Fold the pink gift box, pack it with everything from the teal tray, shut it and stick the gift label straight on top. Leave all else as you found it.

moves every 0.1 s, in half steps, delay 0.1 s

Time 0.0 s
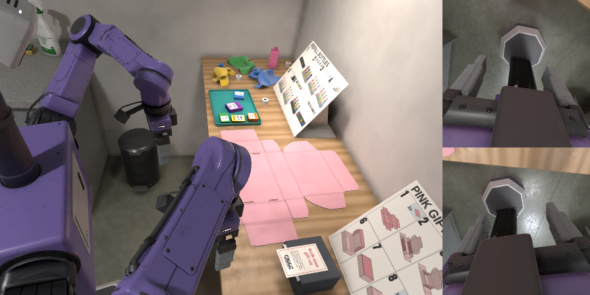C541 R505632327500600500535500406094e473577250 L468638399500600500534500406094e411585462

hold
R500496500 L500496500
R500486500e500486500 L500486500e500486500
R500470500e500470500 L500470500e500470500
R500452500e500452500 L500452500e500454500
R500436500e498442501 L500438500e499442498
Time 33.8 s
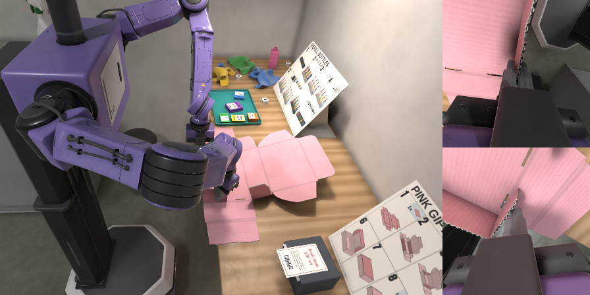C541 R511683398499600507574506434000e488582326 L493685447500600500401500489007e483570505

R444500598513442494500
R440498575512452495500
R455498546
R482472526505472496500
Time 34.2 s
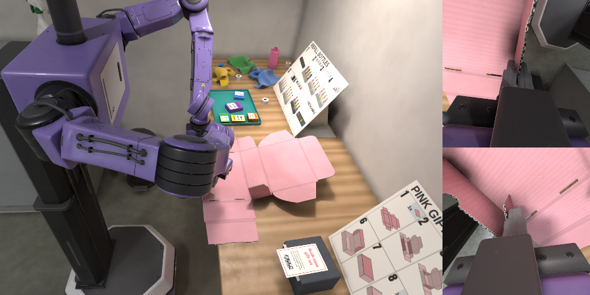C541 R506683411499599512589507455000e492585334 L493685447500600500401500490007e483570505

R505434512503464495536e491476487
R503418497502446493500e484470472
R479428481501430492500e478476458
R460464471498426491500e479490457
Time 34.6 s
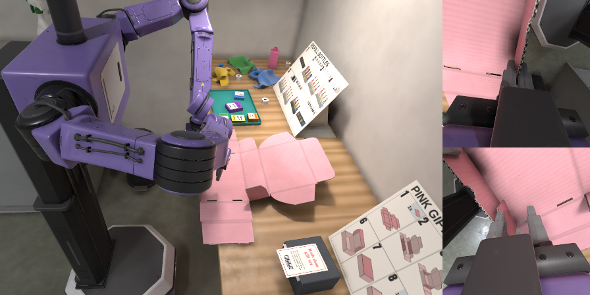C541 R504675414499599514597504475036e491582333 L493685447500600500400500491007e483570505

R454508468498434491500
R466550476498452494500
R480586486
R490588495e512552514
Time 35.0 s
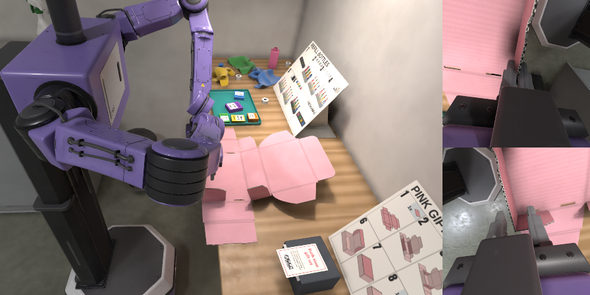C541 R498675409499599513600500508036e489582328 L493685447500600501400501491007e483570504

R497570497
R499540498
R500518500500500500464
hold
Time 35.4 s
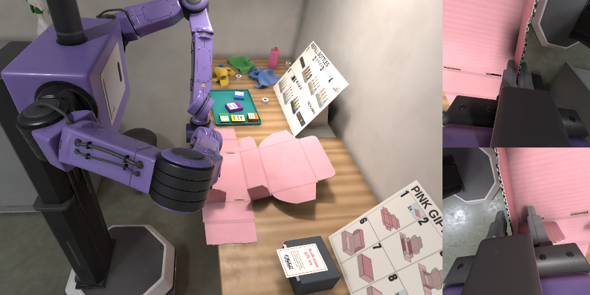C541 R498685409498599512599500511034e490589330 L493685447500600501400500491007e483570504

hold
hold
hold
hold
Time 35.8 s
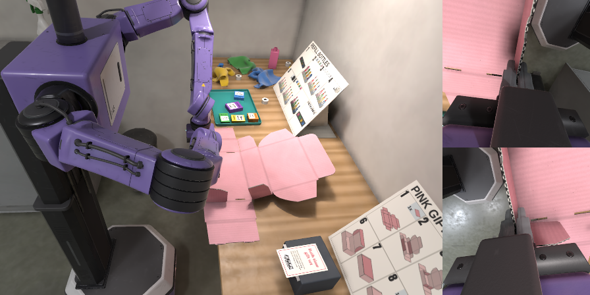C541 R497686409498599512599500511007e490589330 L493685447500600500401500490007e483570504

L497502500498502501529
hold
hold
hold
hold
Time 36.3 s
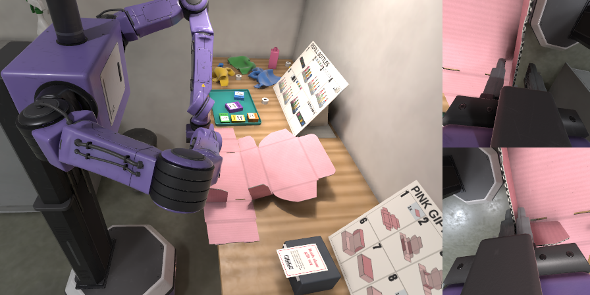C541 R498686409498599512599500511007e490589330 L493686447500600500400500490036e483570505

R500500500 L503472503
R500498500 L507430505500498500514
L518404521497486497500e458440552
L531404542490468495500
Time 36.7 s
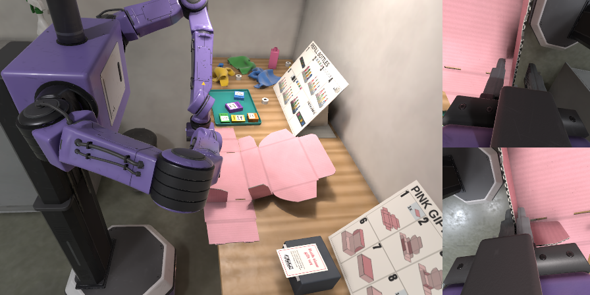C541 R498686409498599512599500511007e490589330 L493683447500600500400500490044e482569506

L532428549489462493500
L525458539490470495500
hold
hold
